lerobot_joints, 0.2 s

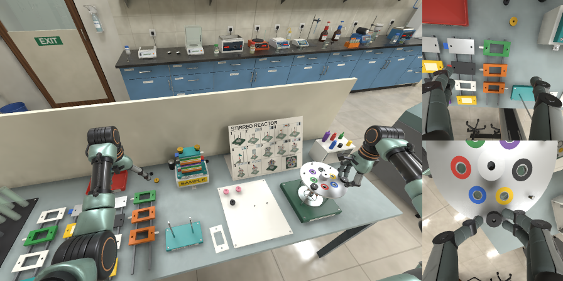R joints 14 61 67 58 -92 5, 428 -654 192, 0 0 -100, 91 -42 0, 31, tips 0 -25 145, 12 24 147, -12 24 146. L joints 39 -2 73 -2 -112 91, 603 217 203, 0 0 -100, 0 -100 0, 126, tips 0 75 145, 12 -74 147, -12 -74 147. Torso joints 813. Base. Head -12 42. Camera 136 -20 795, 72 -16 -67, -21 -98 0
{"right_j1.pos": 14.3, "right_j2.pos": 60.8, "right_j3.pos": 66.5, "right_j4.pos": 57.6, "right_j5.pos": -92.0, "right_j6.pos": 4.7, "right_grip.pos": 25, "right_thumb_x.pos": 0.0, "right_thumb_y.pos": -24.7, "right_thumb_z.pos": 145.2, "right_index_x.pos": 11.5, "right_index_y.pos": 23.6, "right_index_z.pos": 146.6, "right_middle_x.pos": -11.5, "right_middle_y.pos": 23.9, "right_middle_z.pos": 146.4, "left_j1.pos": 39.2, "left_j2.pos": -2.4, "left_j3.pos": 73.0, "left_j4.pos": -1.8, "left_j5.pos": -111.8, "left_j6.pos": 90.8, "left_grip.pos": 100, "left_thumb_x.pos": 0.0, "left_thumb_y.pos": 75.1, "left_thumb_z.pos": 145.4, "left_index_x.pos": 11.5, "left_index_y.pos": -74.1, "left_index_z.pos": 146.5, "left_middle_x.pos": -11.5, "left_middle_y.pos": -74.1, "left_middle_z.pos": 146.5, "t1.pos": 812.9, "forward.pos": 0.0, "left.pos": 0.0, "turn_left.pos": 0.0, "pan.pos": -12.4, "tilt.pos": 42.2}

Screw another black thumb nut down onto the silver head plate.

{"right_j1.pos": 14.3, "right_j2.pos": 61.0, "right_j3.pos": 66.4, "right_j4.pos": 57.8, "right_j5.pos": -92.0, "right_j6.pos": -24.9, "right_grip.pos": 25, "right_thumb_x.pos": 0.0, "right_thumb_y.pos": -24.3, "right_thumb_z.pos": 145.2, "right_index_x.pos": 11.5, "right_index_y.pos": 23.7, "right_index_z.pos": 146.5, "right_middle_x.pos": -11.5, "right_middle_y.pos": 24.0, "right_middle_z.pos": 146.3, "left_j1.pos": 39.2, "left_j2.pos": -2.4, "left_j3.pos": 73.0, "left_j4.pos": -1.8, "left_j5.pos": -111.8, "left_j6.pos": 90.8, "left_grip.pos": 100, "left_thumb_x.pos": 0.0, "left_thumb_y.pos": 75.2, "left_thumb_z.pos": 145.4, "left_index_x.pos": 11.5, "left_index_y.pos": -74.1, "left_index_z.pos": 146.5, "left_middle_x.pos": -11.5, "left_middle_y.pos": -74.1, "left_middle_z.pos": 146.5, "t1.pos": 812.9, "forward.pos": 0.0, "left.pos": -0.2, "turn_left.pos": 0.0, "pan.pos": -12.4, "tilt.pos": 42.2}
